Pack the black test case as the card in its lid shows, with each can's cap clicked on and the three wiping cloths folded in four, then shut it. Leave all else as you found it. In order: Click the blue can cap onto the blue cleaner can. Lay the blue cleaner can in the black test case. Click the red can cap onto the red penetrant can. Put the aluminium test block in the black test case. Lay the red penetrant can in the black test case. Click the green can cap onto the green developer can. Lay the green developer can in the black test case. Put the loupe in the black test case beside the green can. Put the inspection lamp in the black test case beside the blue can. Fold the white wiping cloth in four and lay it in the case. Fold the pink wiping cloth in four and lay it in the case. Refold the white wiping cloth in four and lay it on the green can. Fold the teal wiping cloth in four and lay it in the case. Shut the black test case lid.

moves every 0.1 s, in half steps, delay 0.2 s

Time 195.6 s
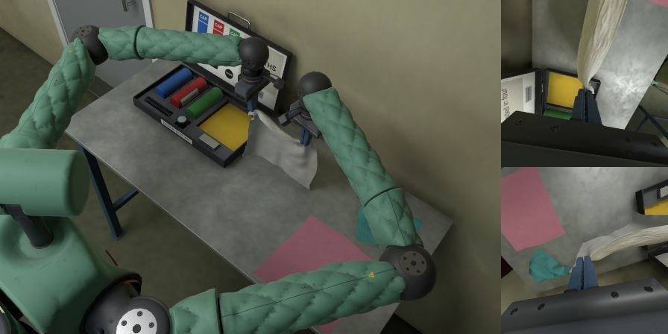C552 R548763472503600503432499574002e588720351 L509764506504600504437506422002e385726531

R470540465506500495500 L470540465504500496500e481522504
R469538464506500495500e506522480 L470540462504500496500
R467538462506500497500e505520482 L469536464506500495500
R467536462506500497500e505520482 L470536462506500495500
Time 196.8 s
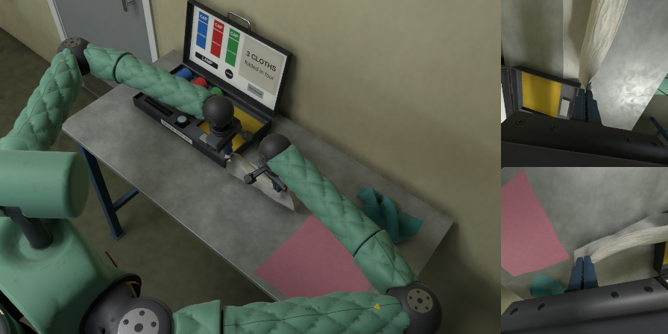C552 R530790450512598515432497573002e591733335 L491791484512598515438520424002e372738533

R470542465504500496500 L470542465503500497500
R470542465504500496500 L470540465504502496500
R470540465504500496500e500520494 L470540465504502496500e493522498
R469540464503500497500 L470540465504500496500
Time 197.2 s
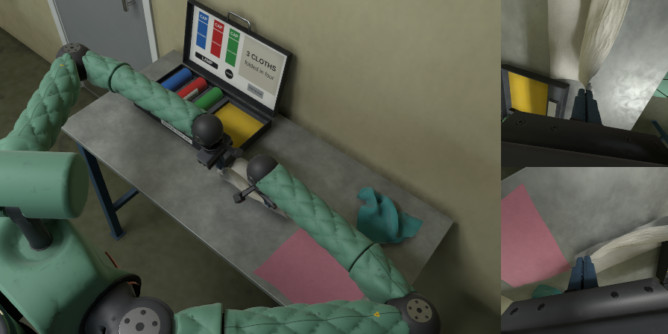C552 R524800442515597518432496573002e591738332 L486800477515597518439523425002e370744533

R469540464503500497500 L470540465504500496500
R469544464504500496500 L470544462504500496500
R470540465504500496500 L471540464504500496500
R469540464504500496500 L470540462504500496500
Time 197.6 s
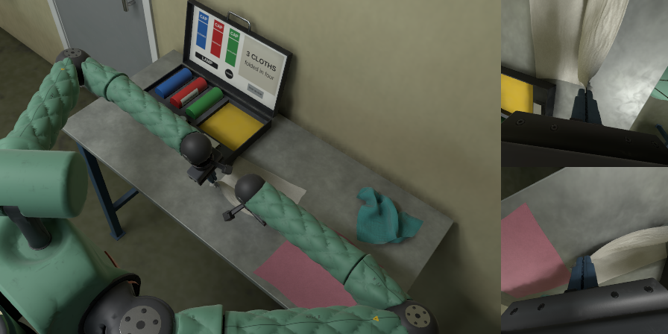C552 R518809435517596521432496573002e591742330 L480809470518596521439528426002e369749532

R467538462504500496500 L469538464
R469538461504500496500 L467536462504500499500
R467536459 L467534462504500499500
R466534458503500497500 L467534459503500497500e504524496
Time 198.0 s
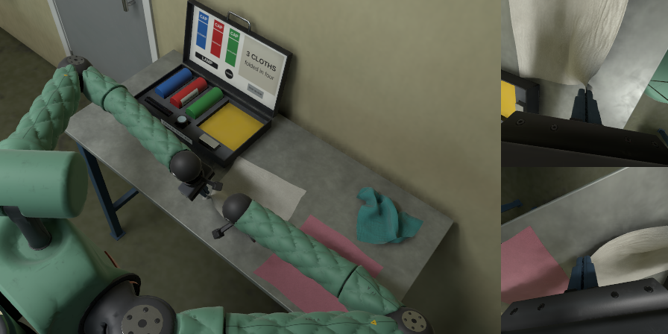C552 R512818428520595524432496573002e591749329 L473818462520595524440531426002e369755531

R469528464 L470528462503500497500e504524496
R471522469501500499500 L473522468503500497500e503524494
R482512481 L478516474
R492504494 L484512483
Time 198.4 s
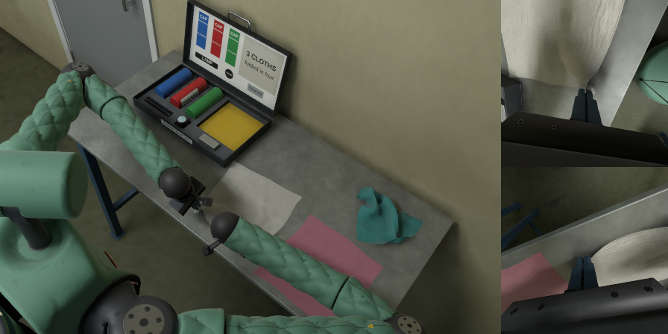C552 R505824420521594526432495573002e590755328 L467824454522594526441534427002e370761530

hold
hold
hold
hold
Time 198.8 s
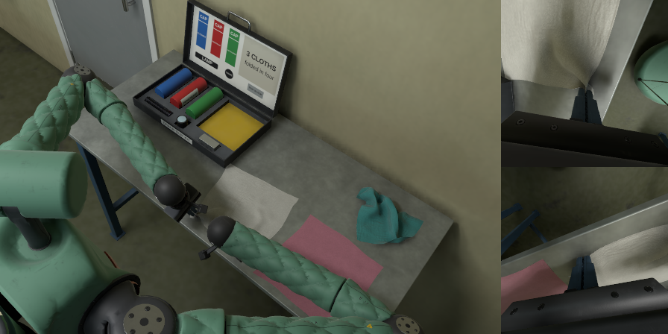C552 R505825419521594526432495573002e590755328 L466826452522594526441534427002e370762530

L496498498501500499500
R497498500 L496500501
R496498501
hold
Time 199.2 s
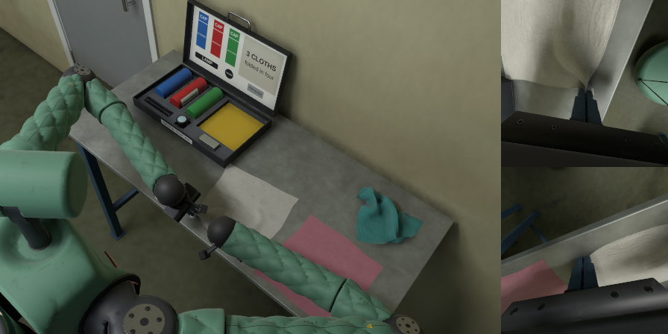C552 R505825419521594526432495573002e590755328 L465826452522594527441535427002e370763530

L497498500
hold
R499498499500500500522 L497498500500500500522
hold
hold
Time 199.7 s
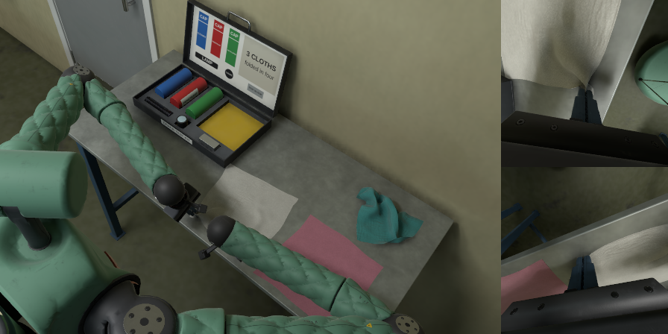C552 R504825419521594526432495573002e590755329 L465826453522594527441535427002e369763530

R497498500
hold
hold
hold
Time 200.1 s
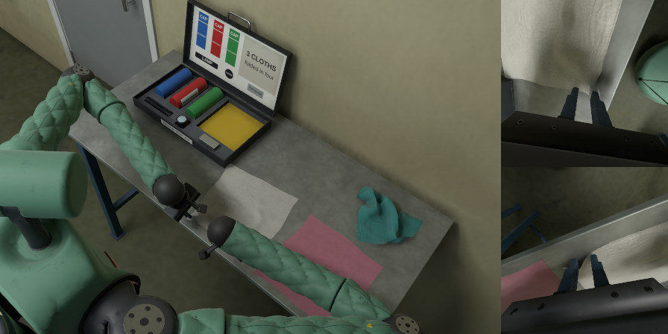C552 R505825419521594526432495573024e590756329 L465826453522594527441535427024e369763530

R499492501499500501522 L499490499497498503522
R499484501496498504500 L499480499491496505500
R501474501491498505500 L500468500486496511500
R503468503488498508500 L499458501481494515500
R503464506484498512500e504466504 L500450500477494516500
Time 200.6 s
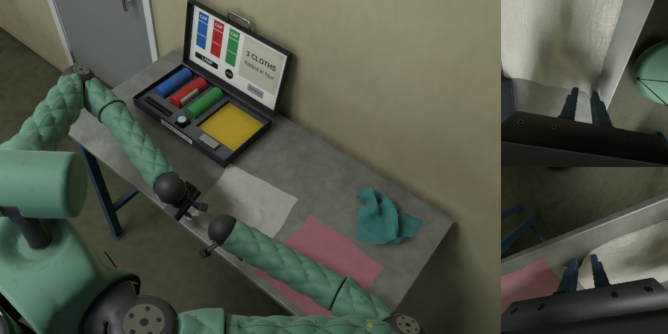C552 R505824420519595524431496572044e590753328 L465824453519595523441530425038e369760530

R505458506483496514500e504462502 L503448497474492519500
R507456507483496514500 L509452492475488518500
R507460507483496514500 L513462488480484514500
R510462510483498514500 L513476490488476508500
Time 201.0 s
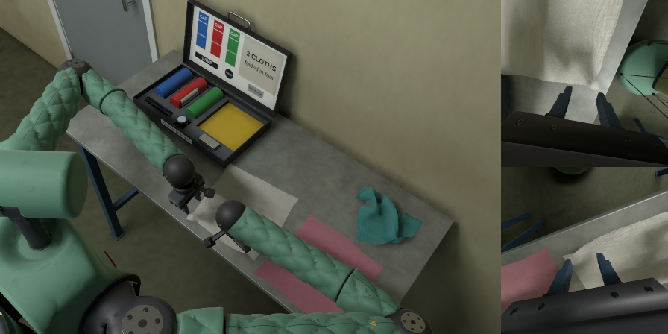C552 R506816421510599513430498571046e591746328 L466814453505600507443509418046e370755531

R512464513484498512500 L510484493494468503500
R523468522488498508500 L510488493500466500500e514502500
R534470531 L510488493500464500500e520498498
R541476535 L512490492500464500500
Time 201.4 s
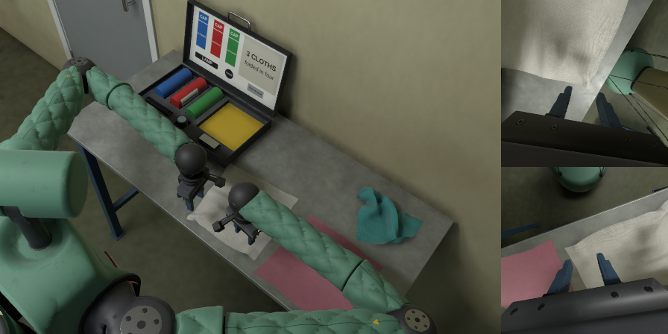C552 R509809424501600502429499570046e591741329 L469810451500600500459499409046e373755531

R546482540 L513490490500464500500
R547486541 L514492489501466499500
R546488540e500490511 L514492489501466499500
R546488540 L514494489500464500500
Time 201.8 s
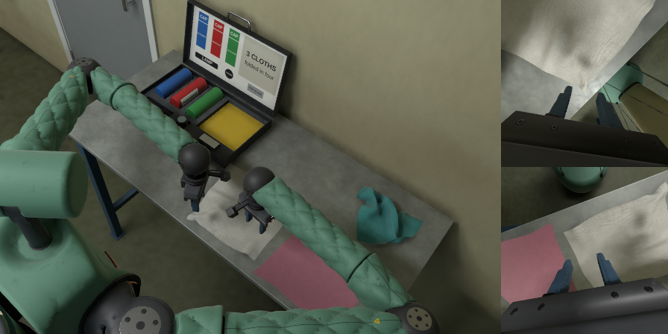C552 R518804431500600500428500570046e592740330 L472808449500600500484500401046e378755531

R543488542 L514494489500464500500
R535490549 L514494489500464500500
R524492554 L516492488499466499500
R507494557500496500500 L517494489499466499500
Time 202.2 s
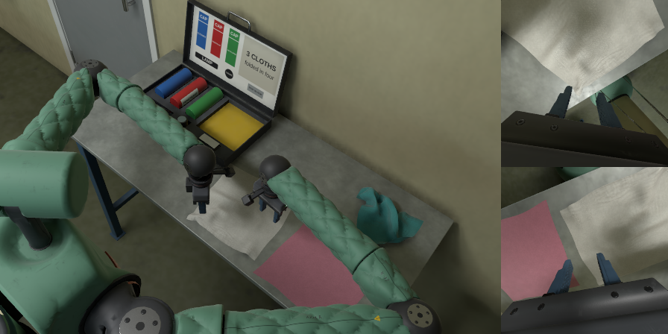C552 R528803440500600500428500570046e591738333 L476807447499600500510500401046e383757530

R490498559 L514494489500466500500
R477500560501496499500e488502572 L514494489500464500500
R471500557501494499500 L514492489501464499500
R467500556 L514492489501464499500
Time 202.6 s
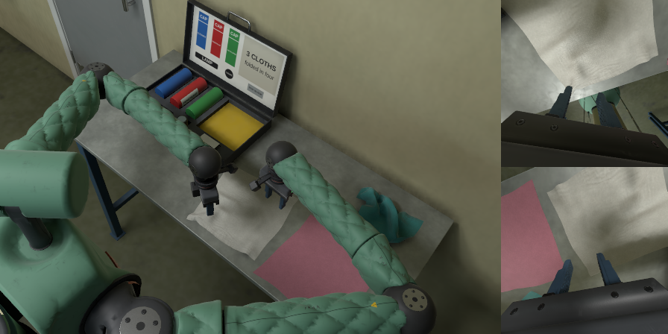C552 R529802453500600500427500569046e590738344 L480806445500600500535500406046e388758529

R467502553500496500500 L516496488500466500500
R469500557501496499500 L516494488500466500500
R470500556501496499500 L516492488500466500500
R470500553500496500500e478504567 L514492489500468500500
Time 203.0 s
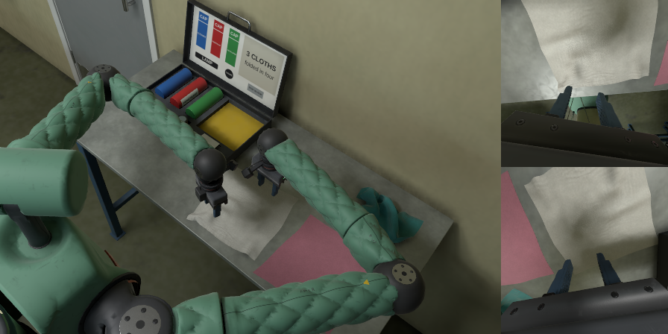C552 R524803464500600500425500566046e587739358 L483805443500600500558500418046e393759527

R473500544500496500500 L513494490500472500500e517502498
R481498532 L507496493500478500500
R487498521 L504494493501486499500
R491498508 L502496496501494499500
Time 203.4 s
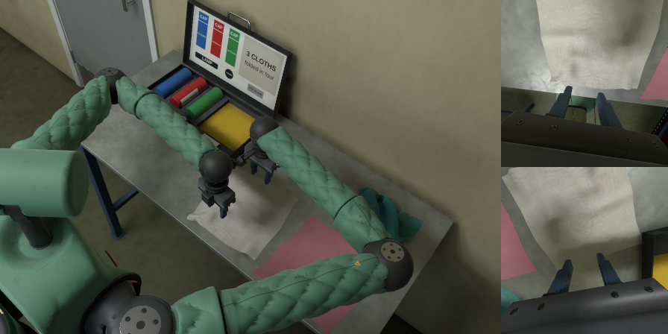C552 R518804475500600500423500564046e583738368 L487804441499600500575501433046e397759526

R494498503 L500498497500498500500
L499498499
R499498499
hold
